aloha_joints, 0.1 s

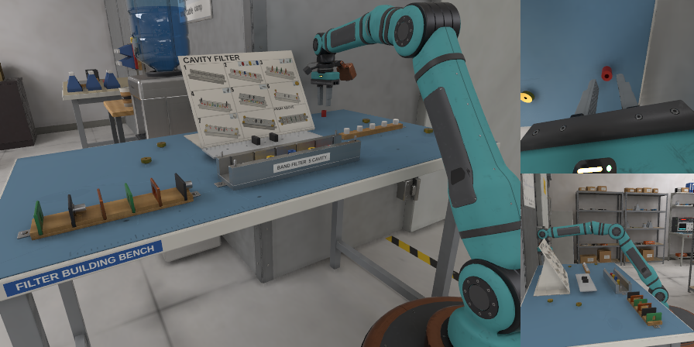R joints -6 30 67 0 82 66, 945 94 58, 0 0 -100, 87 50 0, 32. Camera -412 554 295, 93 -13 -36, -15 -99 -4
[-0.106, 0.523, 1.176, -0.001, 1.439, 1.153, 0.29]

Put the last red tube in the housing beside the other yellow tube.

[-0.106, 0.523, 1.207, -0.001, 1.409, 1.153, 0.29]
